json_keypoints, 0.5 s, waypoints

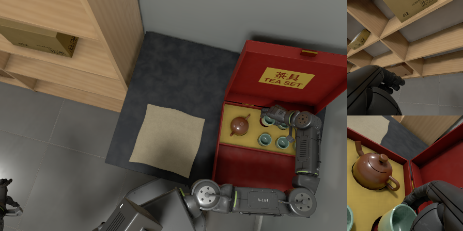R 216 -613 76, 0 0 -100, 90 44 0, 44, tips 13 10 104, 20 66 105, 5 67 105, -8 35 48, -18 34 44. L 368 428 159, 0 0 -100, -100 0 0, 81, tips 13 10 103, 18 -89 104, 3 -90 105, -11 -90 102, -24 -88 86. Base. Camera 143 -125 1293, 21 -10 -97, -42 -91 0
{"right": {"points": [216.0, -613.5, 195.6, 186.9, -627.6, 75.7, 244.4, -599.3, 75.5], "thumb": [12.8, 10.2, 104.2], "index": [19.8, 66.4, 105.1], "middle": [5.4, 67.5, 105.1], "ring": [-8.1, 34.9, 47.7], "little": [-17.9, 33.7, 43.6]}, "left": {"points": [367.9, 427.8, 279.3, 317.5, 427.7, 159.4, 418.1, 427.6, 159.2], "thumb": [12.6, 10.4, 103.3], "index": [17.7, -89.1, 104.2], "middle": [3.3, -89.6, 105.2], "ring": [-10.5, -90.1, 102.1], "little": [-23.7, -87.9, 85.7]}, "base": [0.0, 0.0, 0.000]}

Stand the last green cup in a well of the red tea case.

{"right": {"points": [218.0, -613.9, 164.1, 194.6, -624.6, 44.3, 239.5, -603.1, 44.0], "thumb": [13.8, 29.3, 101.2], "index": [18.8, 57.1, 103.9], "middle": [5.2, 57.2, 102.9], "ring": [-8.2, 35.0, 47.4], "little": [-17.6, 33.7, 43.6]}, "left": {"points": [368.6, 427.9, 279.0, 318.0, 427.9, 159.1, 418.6, 427.8, 158.9]}, "base": [0.0, -0.1, 0.000]}
